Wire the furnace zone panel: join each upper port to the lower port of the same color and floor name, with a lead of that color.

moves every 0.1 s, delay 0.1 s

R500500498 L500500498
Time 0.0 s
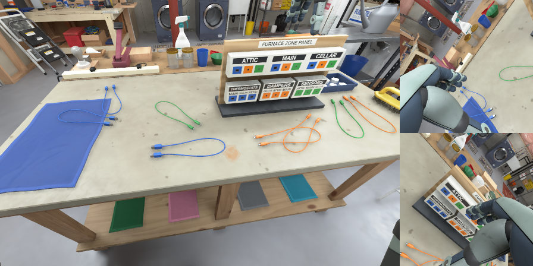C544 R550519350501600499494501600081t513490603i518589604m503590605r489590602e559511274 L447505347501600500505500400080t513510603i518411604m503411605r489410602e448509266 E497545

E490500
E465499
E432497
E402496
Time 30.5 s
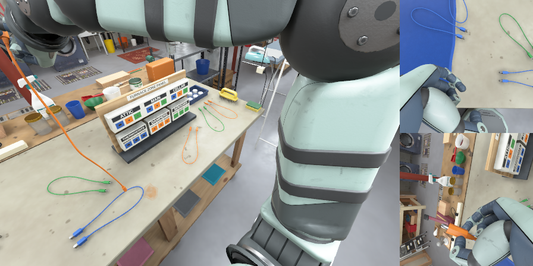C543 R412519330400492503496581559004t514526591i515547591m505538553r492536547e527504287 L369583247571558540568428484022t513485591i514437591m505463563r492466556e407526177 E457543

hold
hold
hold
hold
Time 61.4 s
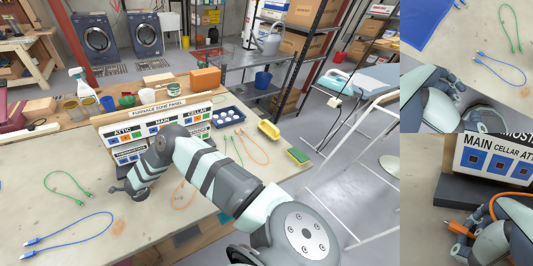C543 R420670346445584500500500600002t515529590i516550591m505537555r492534550e484573322 L370583247571558540568428484022t513485591i514437591m505463563r492466556e407526176 E457543

Rm500501498
R501497500i501495498r500501499
R501495500r500501499
R501493500t501506498
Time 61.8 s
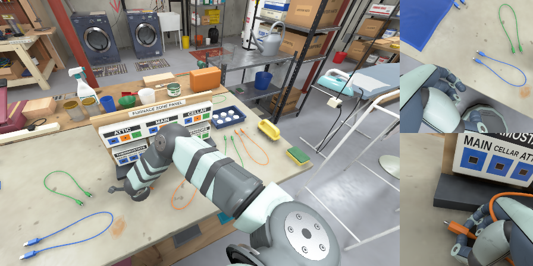C543 R420670346445584500500500600002t514529590i515550591m505538553r492535548e484573322 L370583247571558540568428484022t513485591i514437591m505463563r492466556e407526176 E457543

R501493499i501494498r500501499
R502494499500499499500t501506497i501494497
R502494500t501507497
R501494500500500500500i501493497
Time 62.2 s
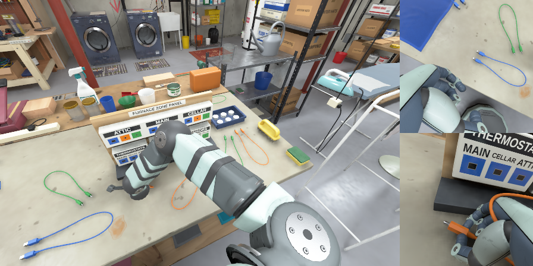C543 R420667345446584500499500600002t514529590i516550591m505538553r492536547e484571322 L370583247571558540568428484022t513485591i514437591m505463563r492466556e407526176 E457543

R501494500
R502494500
R502493499t501508497
R501493499i501492496
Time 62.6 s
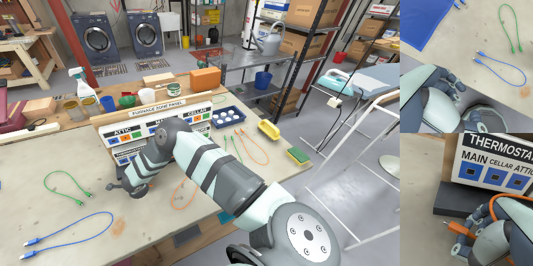C543 R420665345446584500499500600002t514529590i516550592m505538553r492536547e484569323 L370583247571558540568428484022t513485591i514437591m505463563r492466556e407526176 E457543

R501494500t501508496
R501496500
hold
hold
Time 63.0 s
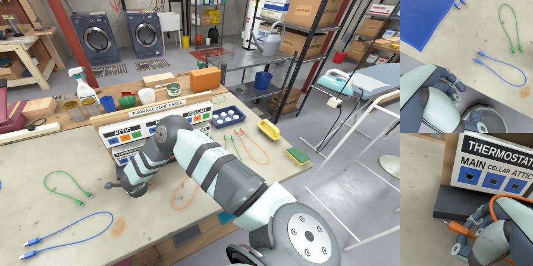C543 R420663345446584500500500600002t514530590i515550592m505538553r492536547e485567323 L370583247571558540568428484022t513485591i514437591m505463563r492466556e407526176 E457543

Rt501509496
R502499500i502491496
R502493500i502491495
R502486500
R503480500498502501500
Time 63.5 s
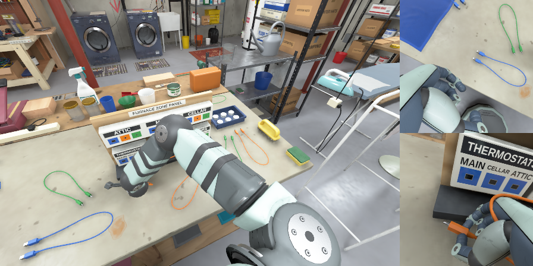C543 R420662345446584500499500600002t514530590i516550592m505538553r492536547e485566323 L370583247571558540568428484022t513485591i514437591m505463563r492466556e407526176 E457543

R506476501496504502500t502510495
R510475502494506503500
R513478503492508503500
R515483503489511504500
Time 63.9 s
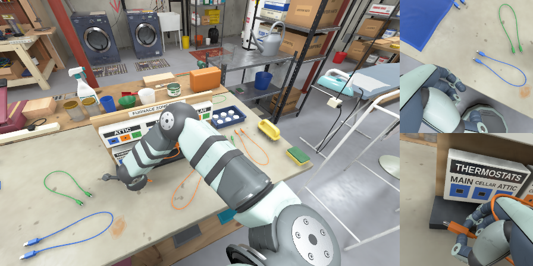C543 R422652346444583498505505600001t514530590i516550591m505538553r492536547e489558325 L370583247571558540568428484022t513485591i514437591m505463563r492466556e407526176 E457543

R517487504487512505500
R518489504487512505500
R518490504487512505500
R517490503487512506500
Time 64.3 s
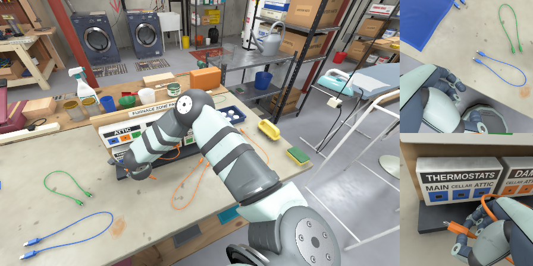C543 R428646347438578494521524595001t514530590i516550591m505538553r492536547e498553330 L370583247571558540568428484022t513485591i514437591m505463563r492466556e407526176 E457543

R517490503487511507500
R518490504487511507500
R518490504487511507500
R518489504487511508500
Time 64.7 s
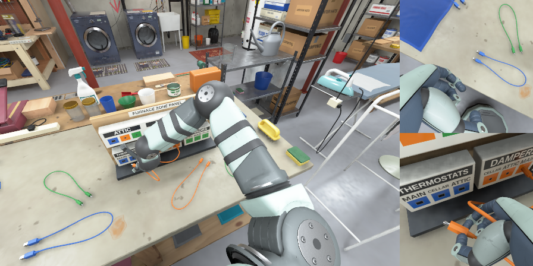C543 R435642349429570491534545583001t514530590i516550591m505538553r492536547e510551335 L370583247571558540568428484022t513485591i514437591m505463563r492466556e407526176 E457543

R519490503487511508500
R518490503487510508500
R518490503487509509500
R518490503487509510500
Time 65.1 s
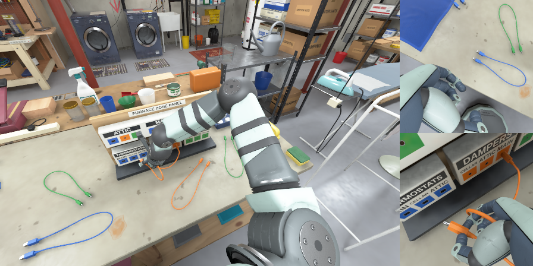C543 R442637351420559490540564565001t514530590i516550591m505538553r492536547e524551339 L370583247571558540568428484022t513485591i514437591m505463563r492466556e407526176 E457543

R518490504487510510500
R518490503487509510500
R519490503488509510500
R519490503488508511500
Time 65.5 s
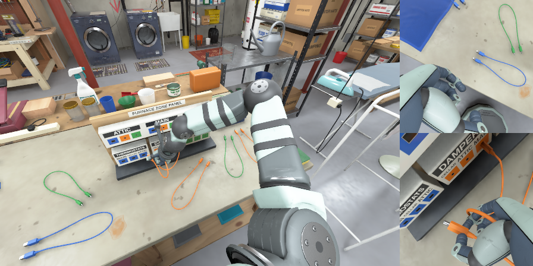C543 R449632352411545492537581545001t514530590i516550591m505538553r492536547e540553340 L369583247571558540568428484022t513485591i514437591m505463563r492466556e407526176 E457543

R518490503488508511500
R518490502488508512500
R518490502488507512500
R519490503488507512500
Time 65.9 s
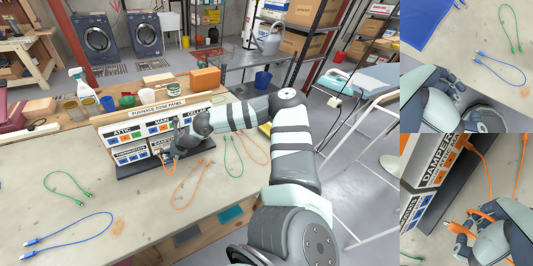C543 R456627354404528497526593524001t514530590i516550591m505538553r492536547e556559339 L369583247571558540568428484022t513485591i514437591m505463563r492466556e406526176 E457543

R518489503488507513500
R518490503489506513500
R517490504490505513500
R511491510491505511500
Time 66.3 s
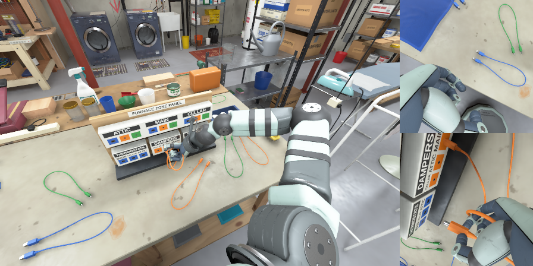C543 R464622356401510503510599505001t514530590i516550591m505538553r492536547e571567334 L369583247571558540568428484022t513485591i514437591m505463563r492466556e406526176 E457543

R505493517493504508500
R497496523495502506500
R491497528497501503500
R488498527
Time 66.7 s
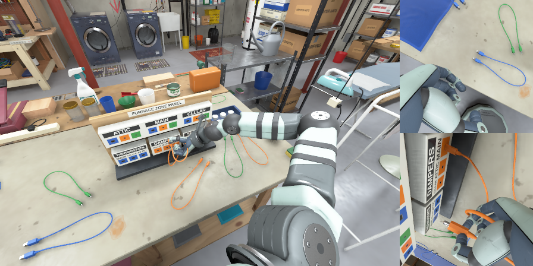C543 R466619364400497509496600493001t514530590i516550591m505538553r492536547e574570333 L369583247571558540568428484022t513485591i514437591m505463563r492466556e406526177 E457543

R489499523
R493499515
R498499508
R500498503
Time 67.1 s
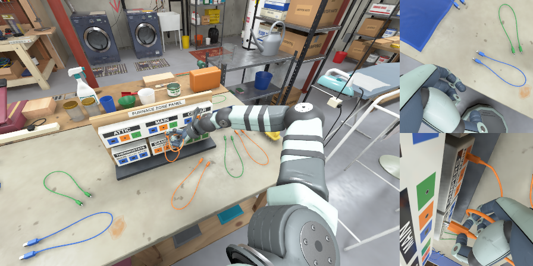C543 R462619374400497509496600492001t514530590i516550591m505538553r492536547e567567336 L369583247571558540568428484022t513485591i514437591m505463563r492466556e407526176 E457543

hold
hold
hold
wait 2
R500500497
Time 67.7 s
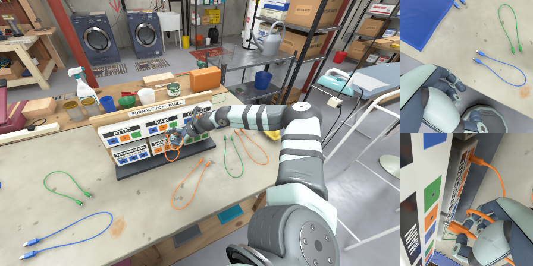C543 R461618375400496509496600492001t514530590i516550591m505538553r492536547e566567337 L369583247571558540568428484022t513485591i514437591m505463563r492466556e406526176 E457543

hold
hold
R501499499
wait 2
R500498501
R499498503499498500500
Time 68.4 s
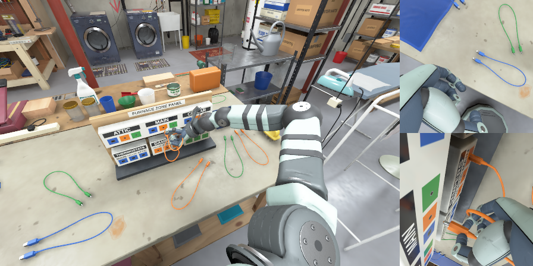C543 R461618375400496509496600492001t514530590i516550591m505538553r492536547e566567337 L369583247571558540568428484022t513485591i514437591m505463563r492466556e406526176 E457543

R498498504
R498498504499498500500
R498498504
R498499504
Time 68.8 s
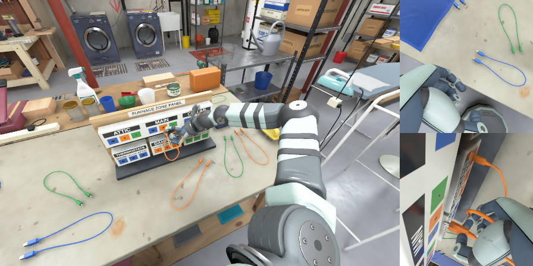C543 R460618376400497506496599490001t514530590i516550591m505538553r492536547e563566338 L369583247571558540568428484022t513485591i514437591m505463563r492466556e406526176 E457543

R499499503
R499499502
R499499501
R500499501
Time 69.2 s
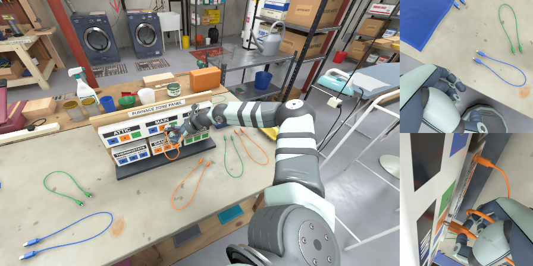C543 R459618378400497506496599490001t514530590i516550591m505538553r492536547e562566338 L369583247571558540568428484022t513485591i514437591m505463563r492466556e406526176 E457543

R500499501
R500499501
R500499502
R499499502
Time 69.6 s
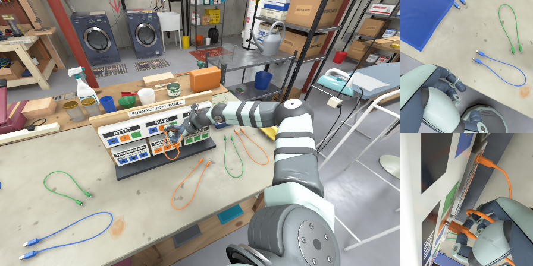C543 R459618379400497506496599490001t514530590i516550591m505538553r492536547e561566339 L369583247571558540568428484022t513485591i514437591m505463563r492466556e406526176 E457543

R499499503
R499499504
hold
R500499499
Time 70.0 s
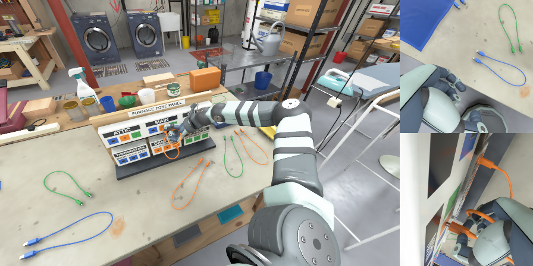C543 R458618380400497506496599490001t514530590i516550591m505538553r492536547e560566339 L369583247571558540568428484022t513485591i514437591m505463563r492466556e406526177 E457543

hold
hold
hold
hold
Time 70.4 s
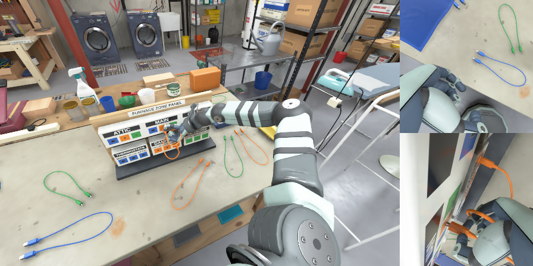C543 R458618380400497506496599490001t514530590i516550591m505538553r492536547e560566339 L369583247571558540568428484022t513485591i514437591m505463563r492466556e406526177 E457543

hold
R500498501t502514492i502486492m500500501
R499497503499500499500t503519489i503482489
R498497504498500498500i503482488
R498497504498500499500
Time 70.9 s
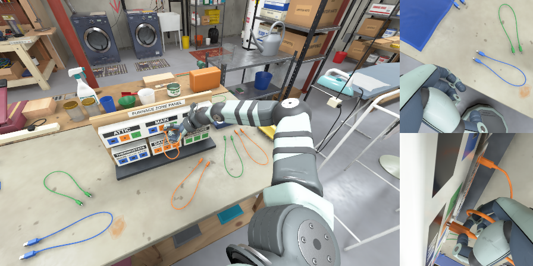C543 R458618380400498506497599489000t513531590i516550591m505538553r492536547e559565339 L369583247571558540568428484022t513485591i514437591m505463563r492466556e406526177 E457543

R499498504498500500500t504518489m500500499
R499498505498500499500
R498497506498500499500
R498497505498500499500
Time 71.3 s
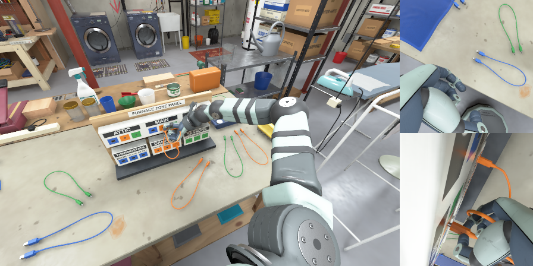C543 R458618381400500506499599485000t512531589i515550591m505538553r492536547e558565340 L369583247571558540568428484022t513485591i514437591m505463563r492466556e406526177 E457543

R499497505
R499497506
R498497506500501501500
R497496506
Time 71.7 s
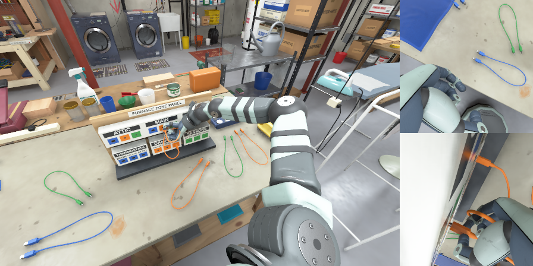C543 R458617382400502505501599483000t512531589i515550591m505538552r492536547e556564341 L369583248571558540568428484022t513485591i514437591m505463563r492466556e406526178 E457543

hold
R499496507
hold
R499498507
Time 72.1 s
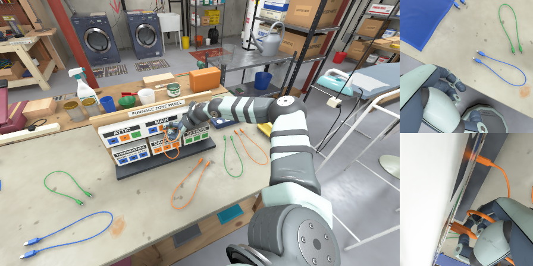C543 R457617382400501506500598482000t512531589i515550591m505538552r492536547e556564341 L369583248571558540568428484022t513485591i514437591m505463563r492466556e406526178 E457543

hold
R499498507501500500500
hold
hold
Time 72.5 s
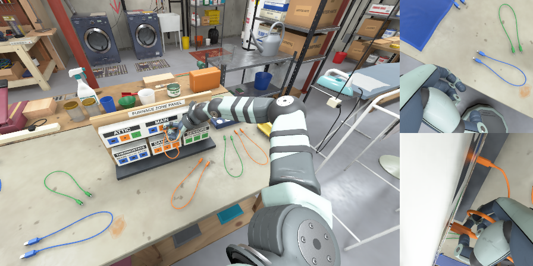C543 R457618382400502506501598482000t512531589i515550591m505538552r492536547e556564341 L369583248571558540568428484022t513485591i514437591m505463563r492466556e406526178 E457543

hold
hold
R501498500
R501497501
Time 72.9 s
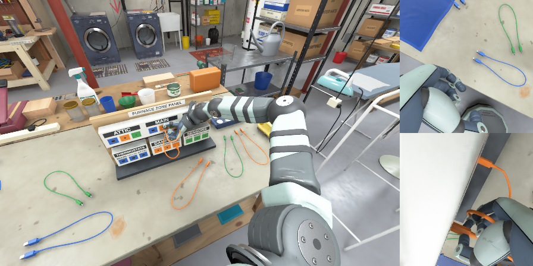C543 R458618382400502506501598482000t512531589i516550591m505538552r492536547e556564340 L369583247571558540568428484022t513485591i514437591m505463563r492466556e406526177 E457543

R501497501
R502497499
Rt504512493i502487492m500499502r500499502
Rt502500499i500498498m500498506r500498505
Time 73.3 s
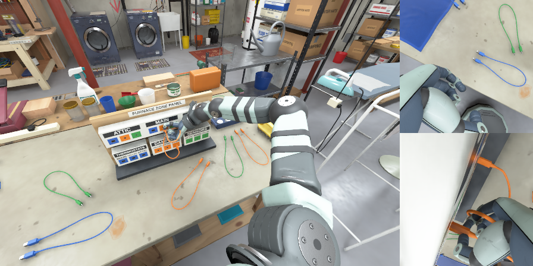C543 R458618381400502506501598483000t513531590i516550591m505538553r492536547e557564340 L369583247571558540568428484022t513485591i514437591m505463563r492466556e407526176 E457543

Rt502492501i499506500m500499506r500499505
Rt501491501i498507500m500499506r500499505
Rt500491501i498506500m500500505r500499504
R501499499t500496500r500499503
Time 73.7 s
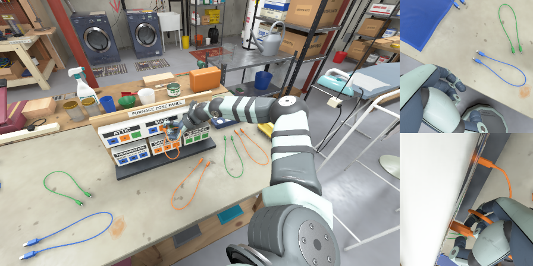C543 R458617382400501506500599483010t514524590i515556591m505536560r492534553e557564339 L369583247571558540568428484022t513485591i514437591m505463563r492466556e406526176 E457543

Rt500499500i499500500m500501502r500500502
Ri500499500
R502500497t500504499i500496499m500500499r500500499
R505500495t500508497i501493497m500500497r500500497
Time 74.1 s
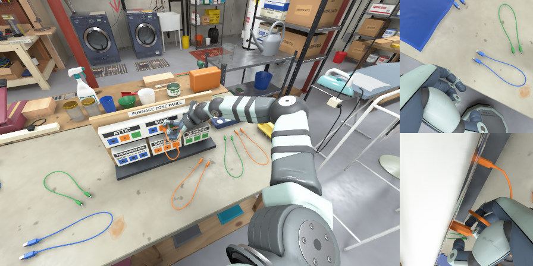C543 R458617382400501506500599483013t514522590i514557591m505537562r492534555e557564339 L369583247571558540568428484022t513485591i514437591m505463563r492466556e406526176 E457543

R511499492t501508497i501493497
R516499488t501504499i501496499m500500497r500500498
R520500483t500500501i500500501m500500497r500500498
R522500479r500500498
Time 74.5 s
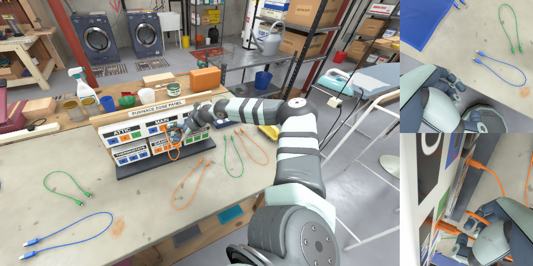C543 R463617378400501506500599483002t515529588i516551589m506536559r492534552e563564338 L369583247571558540568428484022t513485591i514437591m505463563r492466556e407526176 E457543

R520500478m500500497r500500498
R516500479t500494502i499505502m500500505r500500504
R510500484t500494501
R506499489
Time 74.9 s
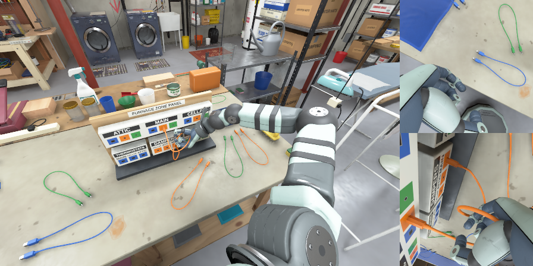C543 R471617369400501506500599483007t515525590i515554591m506536559r492534553e573568333 L369583247571558540568428484022t513485591i514437591m505463563r492466556e406526176 E457543

Rr500500502
R501499498
hold
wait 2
Rt500498504i499504505m499500504r500500501
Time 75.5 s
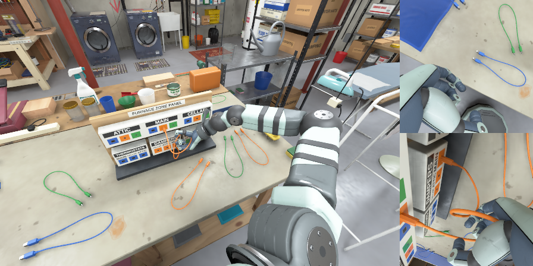C543 R472617367400501506500599483011t515522590i514556592m506536562r492534556e576569331 L369583247571558540568428484022t513485591i514437591m505463563r492466556e406526176 E457543

Rt500489511i500514512m499504519r500499511
Rt500479514i501525512m498524537r499506531
Rt499474509i503527506m498544536r498537544
Rt499478502i504517501m499544522r498552534
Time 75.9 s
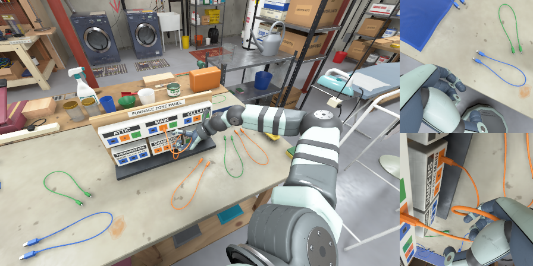C543 R472617367400501506500599483043t515507603i514577605m503548593r491534578e576569331 L369583247571558540568428484022t513485591i514437591m505463563r492466556e406526176 E457543

Rt498487499i503507499r499544514
Rm500515500r500526500
Rr500512498
Rr500506499
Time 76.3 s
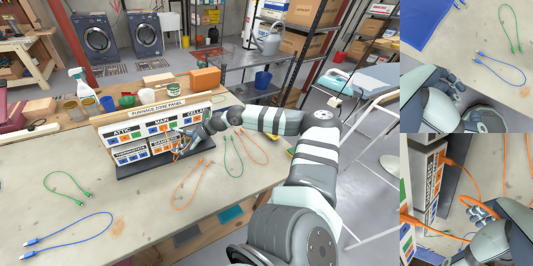C543 R472617367400501506500599483081t513490603i518589604m503587606r490587603e576569331 L369583247571558540568428484022t513485591i514437591m505463563r492466556e406526176 E457543

R502498499
R505497500501500498500
R509494500502500495500
R513491501504500492500
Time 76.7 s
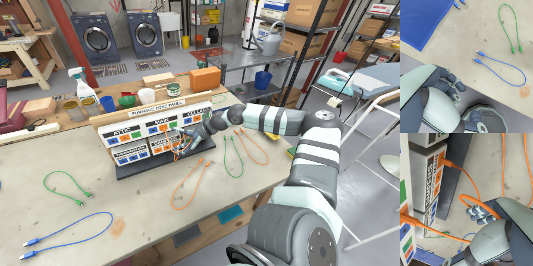C543 R474617368400504506503599484081t512490603i518589604m503589605r489590602e577569331 L369583247571558540568428484022t513485591i514437591m505463563r492466556e406526176 E457543

R517488502505500489500
R521486502506500487500
R522485502506500486500
R522485503506500486500
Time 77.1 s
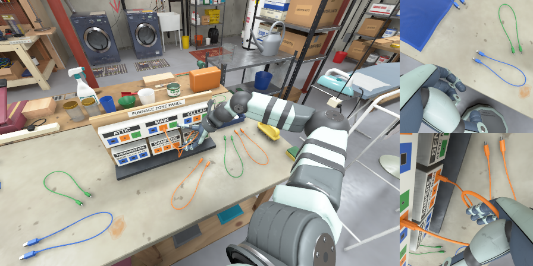C543 R482612369402520507519598492081t512490603i518589604m503589605r489590602e578568330 L369583247571558540568428484022t513485591i514437591m505463563r492466556e406526176 E457543

R522485503506500486500
R523485502506499485500
R521486502506500486500
R518488502505500488500
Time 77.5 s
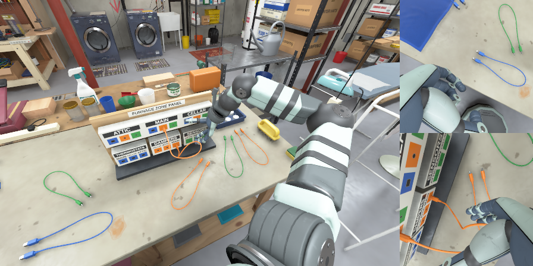C543 R492607371409540510540592502081t512490603i518589604m503589605r489590602e578563329 L369583247571558540568428484022t513485591i514437591m505463563r492466556e406526176 E457543

R515490501504500490500
R510493500503500494500
R506496500502500497500
hold
